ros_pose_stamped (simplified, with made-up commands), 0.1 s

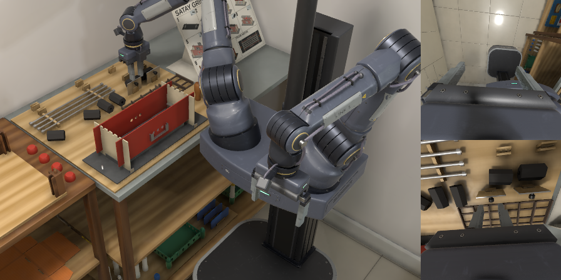R 27 -622 94, 0 0 -100, -100 1 0, 30. L 385 221 276, 0 0 -100, 0 -100 0, 110. Base. Camera 1134 625 1178, -59 -48 -64, -64 77 2
right_pose: {position: {x: 0.0267, y: -0.6220, z: 0.0940}, orientation: {x: -0.704, y: 0.710, z: 0.001, w: 0.000}}
right_gripper: {position: 0.0301}
left_pose: {position: {x: 0.3853, y: 0.2208, z: 0.2762}, orientation: {x: -1.000, y: 0.000, z: 0.001, w: 0.000}}
left_gripper: {position: 0.1100}
base: {forward: 0.0000, left: 0.0000, turn_left: 0.000}

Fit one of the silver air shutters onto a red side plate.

right_pose: {position: {x: 0.0247, y: -0.6263, z: 0.0922}, orientation: {x: -0.704, y: 0.710, z: -0.001, w: -0.004}}
left_pose: {position: {x: 0.3854, y: 0.2211, z: 0.2761}, orientation: {x: -1.000, y: 0.000, z: 0.001, w: 0.001}}
